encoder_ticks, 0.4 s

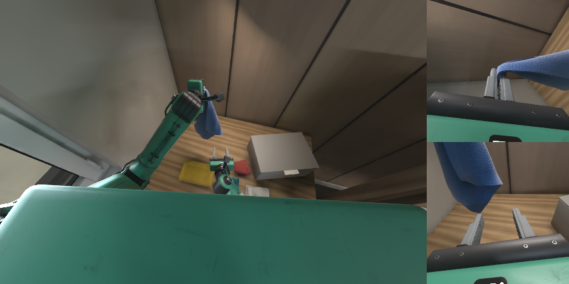R joints -9 9 -46 108 -62 -47 66, 483 -14 1048, 96 7 -28, 7 -100 1, 52. L joints 29 12 -37 124 -9 -84 -52, 617 77 1314, 91 -10 -40, -41 -2 -91, 3. Torso joints 926. Base. Head 3 58. Camera 123 4 1702, 53 3 -85, 5 -100 0
1951,2146,1530,3273,1341,1514,2796,52,2374,2189,1629,3462,1949,1097,1455,3,926,0,0,2048,2082,2707

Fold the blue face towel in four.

1951,2146,1530,3273,1341,1514,2796,52,2375,2189,1629,3463,1949,1096,1455,5,926,0,0,2048,2080,2707
